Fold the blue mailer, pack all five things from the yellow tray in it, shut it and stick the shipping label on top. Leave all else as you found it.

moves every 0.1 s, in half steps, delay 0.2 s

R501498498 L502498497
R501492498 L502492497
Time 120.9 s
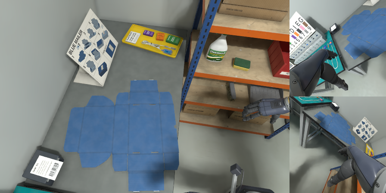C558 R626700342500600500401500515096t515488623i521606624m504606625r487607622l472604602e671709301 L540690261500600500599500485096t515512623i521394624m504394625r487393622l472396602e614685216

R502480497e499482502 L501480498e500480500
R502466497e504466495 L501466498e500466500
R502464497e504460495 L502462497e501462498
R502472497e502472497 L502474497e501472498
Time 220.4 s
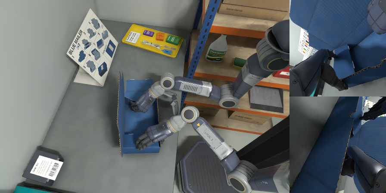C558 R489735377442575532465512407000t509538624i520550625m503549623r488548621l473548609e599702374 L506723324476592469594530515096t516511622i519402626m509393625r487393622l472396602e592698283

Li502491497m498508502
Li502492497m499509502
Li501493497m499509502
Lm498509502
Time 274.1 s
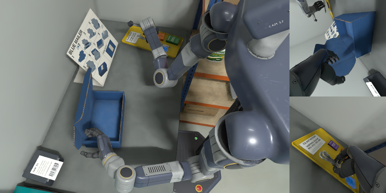C558 R506722491498600503526498597014t515531624i522560626m504561625r488557620l472557609e525691392 L442698313407532516483499402059t515490625i521416625m504416625r487415622l473413609e554703291

R421484431506466505500i498482492r500499500
R425484427505464504500
R427484423505464504500
R430482420504466505500
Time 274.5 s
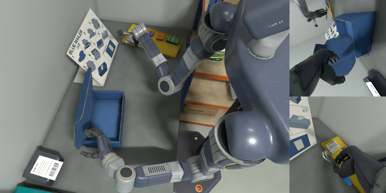C558 R485717475494600507496493600013t513532623i520559626m504561624r488556621l472557609e531694385 L442698313407532516482499402059t515490625i521416625m504416625r487415622l473413609e554703291

R434480418504466505500t506523492r500499500
R441476416506466505500e518504479
R445472414506466505500
R450474410505466504500
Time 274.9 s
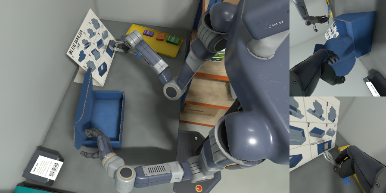C558 R471714460489599508473489596012t513532623i519559625m504560624r488556621l472557609e537696380 L442698313407532516482499402059t515490625i521416625m504416625r487415622l473413609e554703291

R454476408505466504500i501482493r500499500
R462480404505466504500
R472488400505466504500
R483494395505464504500t505524491i498478492m500495499r500499500l500497500
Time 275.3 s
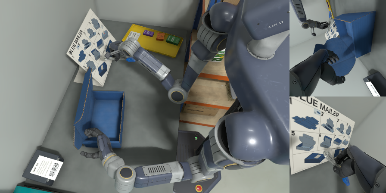C558 R457708437484598510447483583012t514532624i521559626m504560624r488555621l472557609e541697377 L442698313407532516482500402059t515490625i521416625m504416625r487415622l473413609e554703291

R489498394505464506500
R492500394505466506500i494477490r500499500
R494500394505466504500t509521492m500496499r500499500
R497498393505466504500t511521492i492478490r500499500
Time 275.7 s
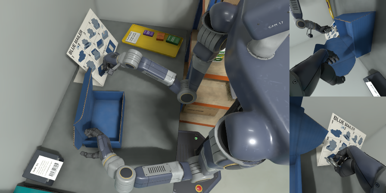C558 R453707417478597509430478568004t511536623i530555626m504556623r488554621l472554609e551700378 L442698313407532516482500402059t515490625i521416625m504416625r487415622l473413609e554703291

R500498393505466504500t513523491i498477490r500499500
R500500393505466504500t504518492i500488495m501497499r500498500l500499500
R499500394505466504500t504518492i499488495e511500496
R496500395505468504500t501496504i500500502m500500503r500499501
